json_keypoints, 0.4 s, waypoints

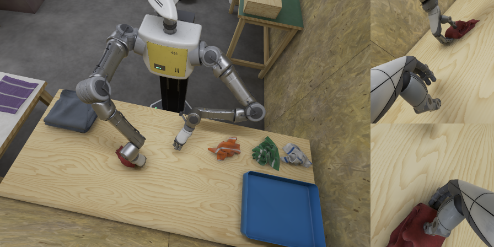R 617 -103 32, -10 -54 -83, 14 82 -55, 45, tips 14 20 134, 24 81 135, 6 82 135, -11 81 132. L 470 155 79, 0 0 -100, -92 39 0, 43, tips 14 -21 134, 25 -80 135, 6 -81 135, -11 -81 131. Base. Camera 835 178 1150, -43 -1 -90, -18 98 8
{"right": {"points": [628.8, -37.4, 131.7, 612.6, -129.3, 49.6, 621.8, -76.1, 13.8], "thumb": [13.7, 20.4, 133.6], "index": [24.4, 80.8, 135.1], "middle": [6.1, 82.1, 134.8], "ring": [-11.3, 81.1, 131.5]}, "left": {"points": [469.9, 155.5, 198.5, 440.8, 167.6, 78.5, 498.9, 142.8, 78.6], "thumb": [13.8, -21.2, 133.6], "index": [25.2, -80.4, 135.3], "middle": [6.4, -80.7, 135.1], "ring": [-11.3, -81.2, 131.4]}, "base": [0.0, 0.0, 0.000]}

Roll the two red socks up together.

{"right": {"points": [627.1, -43.7, 129.1, 612.0, -130.1, 42.5, 619.9, -83.9, 12.9], "thumb": [13.9, 24.7, 133.7], "index": [24.4, 74.6, 135.1], "middle": [6.0, 75.7, 134.8], "ring": [-11.3, 73.1, 131.5]}, "left": {"points": [469.7, 154.7, 198.4, 440.7, 167.1, 78.4, 498.8, 142.3, 78.4], "thumb": [13.9, -21.0, 133.7], "middle": [6.4, -80.3, 135.0]}, "base": [0.3, 0.4, 0.000]}
